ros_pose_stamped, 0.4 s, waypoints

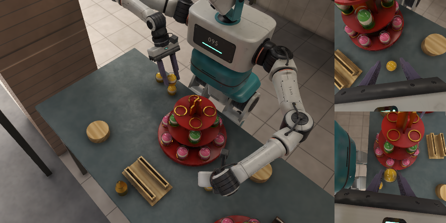R 300 -83 965, 8 41 -91, 98 -20 -1, 49. L 499 304 869, -33 -30 -90, -67 74 0, 70. Base. Camera 914 458 1832, -44 -40 -80, -68 73 0
right_pose: {position: {x: 0.2998, y: -0.0832, z: 0.9646}, orientation: {x: -0.757, y: -0.617, z: -0.165, w: 0.138}}
right_gripper: {position: 0.0489}
left_pose: {position: {x: 0.4990, y: 0.3043, z: 0.8690}, orientation: {x: 0.350, y: -0.908, z: 0.083, w: 0.214}}
left_gripper: {position: 0.0695}
base: {forward: 0.0000, left: 0.0000, turn_left: 0.000}

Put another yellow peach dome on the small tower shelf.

right_pose: {position: {x: 0.3143, y: 0.0162, z: 1.0067}, orientation: {x: -0.830, y: -0.513, z: -0.185, w: 0.117}}
right_gripper: {position: 0.0450}
left_pose: {position: {x: 0.5009, y: 0.3076, z: 0.8644}, orientation: {x: 0.349, y: -0.910, z: 0.080, w: 0.210}}
base: {forward: -0.0002, left: 0.0000, turn_left: 0.000}
